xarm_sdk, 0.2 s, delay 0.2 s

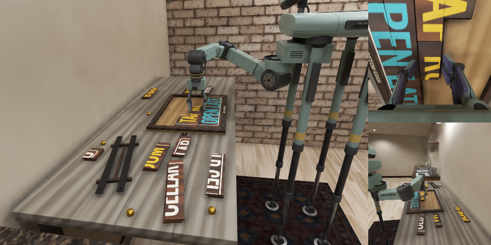R 612 129 40, 0 0 -100, 100 0 0, 60. Base. Camera 451 1241 479, 19 -89 -42, -98 -19 -4
arm.set_servo_cartesian([611.9, 128.8, 40.1, -179.9, -0.1, 90.1])
arm.set_gripper_position(424)
base.move(0.0, 0.0, 0.0)

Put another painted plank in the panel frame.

arm.set_servo_cartesian([611.7, 128.8, 49.3, -180.0, -0.1, 90.0])
arm.set_gripper_position(454)
base.move(0.1, 0.1, 0.0)
